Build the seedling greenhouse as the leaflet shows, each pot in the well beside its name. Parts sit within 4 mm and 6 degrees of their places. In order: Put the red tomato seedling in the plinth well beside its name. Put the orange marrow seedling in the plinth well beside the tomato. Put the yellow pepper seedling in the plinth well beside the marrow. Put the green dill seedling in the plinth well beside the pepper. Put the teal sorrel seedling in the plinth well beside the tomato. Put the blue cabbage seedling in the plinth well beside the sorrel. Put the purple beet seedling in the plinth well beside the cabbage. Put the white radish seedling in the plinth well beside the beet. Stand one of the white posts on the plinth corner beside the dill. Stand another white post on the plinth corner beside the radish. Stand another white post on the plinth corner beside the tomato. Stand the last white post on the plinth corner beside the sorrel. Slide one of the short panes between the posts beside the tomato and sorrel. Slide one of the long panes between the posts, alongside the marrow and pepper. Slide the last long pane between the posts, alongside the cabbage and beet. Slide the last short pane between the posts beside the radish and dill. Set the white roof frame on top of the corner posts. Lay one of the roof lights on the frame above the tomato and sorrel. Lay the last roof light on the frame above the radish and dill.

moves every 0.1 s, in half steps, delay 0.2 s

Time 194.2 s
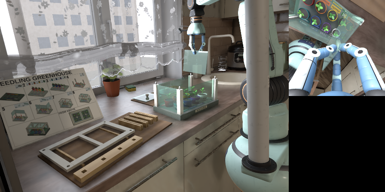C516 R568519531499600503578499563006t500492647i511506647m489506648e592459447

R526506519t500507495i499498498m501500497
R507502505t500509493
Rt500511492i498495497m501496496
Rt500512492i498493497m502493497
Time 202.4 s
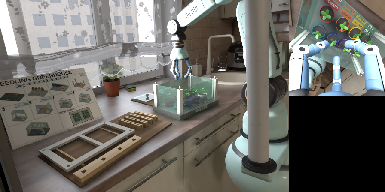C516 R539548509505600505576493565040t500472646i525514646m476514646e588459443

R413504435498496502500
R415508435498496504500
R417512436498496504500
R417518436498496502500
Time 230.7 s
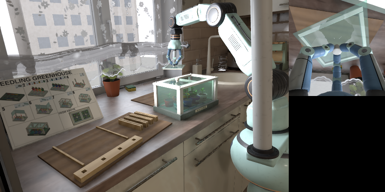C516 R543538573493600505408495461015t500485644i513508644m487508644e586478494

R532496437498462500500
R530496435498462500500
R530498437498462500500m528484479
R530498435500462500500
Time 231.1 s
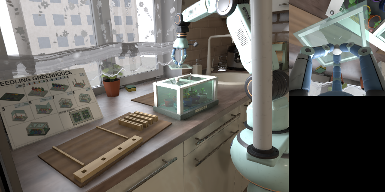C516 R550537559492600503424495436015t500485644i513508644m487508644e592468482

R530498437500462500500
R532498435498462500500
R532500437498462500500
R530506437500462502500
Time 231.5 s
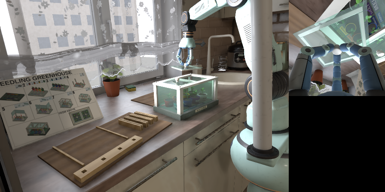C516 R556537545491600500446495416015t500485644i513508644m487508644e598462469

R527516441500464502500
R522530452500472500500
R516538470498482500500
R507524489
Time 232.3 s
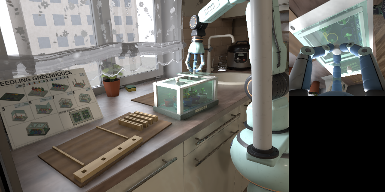C516 R564544529490599497476494403015t500485644i513508644m487508644e605458455

R500506500500500498500
R498514500502500496500
R498516500503500494500
R498514500503500494500
R500512500
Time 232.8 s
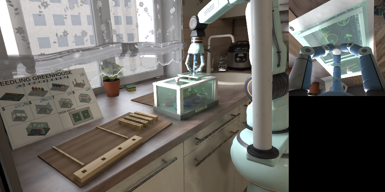C516 R564546529492600498476496403015t500485644i513508644m487508644e604458456

R500512500
R500512500
R500510500
R500506500
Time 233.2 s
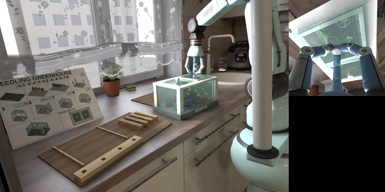C516 R564549529494600499476497403015t500485644i513508644m487508644e604458457

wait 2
Rt500513493i484490490m515492491
Rt500499500i499500500m501500500
Rt500498500i502501500m498501500
Rt500496500i503502500m497502500
Rt500489501i510506501m490505501
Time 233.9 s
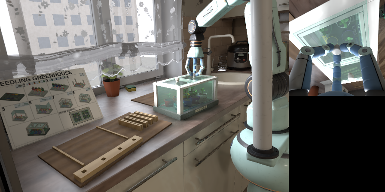C516 R564550529494600499476497403016t500484645i514508644m486508644e604458457

Rt500473501i524513501m476513502
Rt500478501i520511501m480511502
Ri513507501
hold
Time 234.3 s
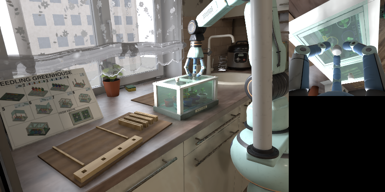C516 R564550529494600499476497403041t500470646i524514646m476514645e604458457

hold
R500492500
R500476500
R500458500
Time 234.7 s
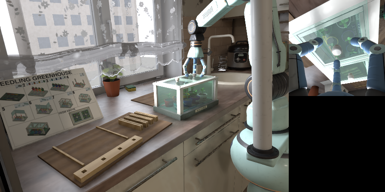C516 R564550529494600499476497403070t500457646i537521646m463521646e604458457

R502448496
R510446483
R523448458
R533454442
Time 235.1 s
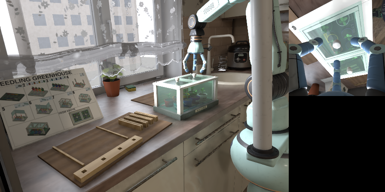C516 R564542529494600499476498403070t500457646i537521647m463521646e605458454

R536458434
R536458432
R536460434
R533462442
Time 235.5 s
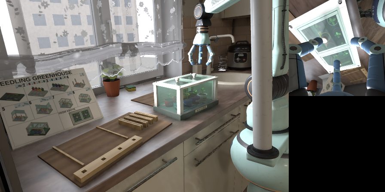C516 R571532517494600499476498403070t500457646i537521647m463521646e611457441

R528470451
R518482468
R508492487
hold
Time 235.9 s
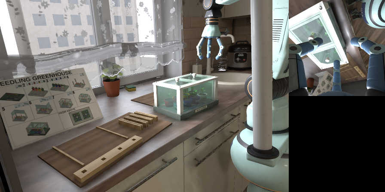C516 R578524504494600499476498403070t500457646i537521647m463521646e618458427

hold
hold
hold
hold
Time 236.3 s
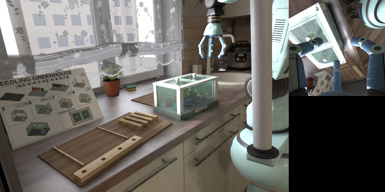C516 R579523503494600499476497403070t500457646i537521647m463521646e619458425

hold
hold
hold
hold
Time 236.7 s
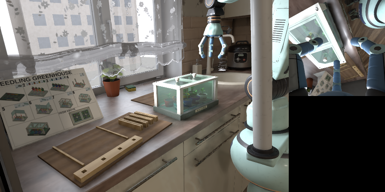C516 R579523503494600499476497403070t500457646i537521647m463521646e618458425

hold
hold
hold
hold
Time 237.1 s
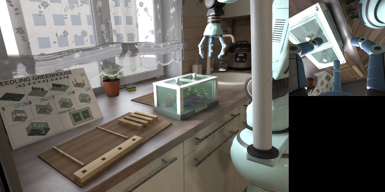C516 R579523503494600499476497403070t500457646i537521647m463521646e618458425

done
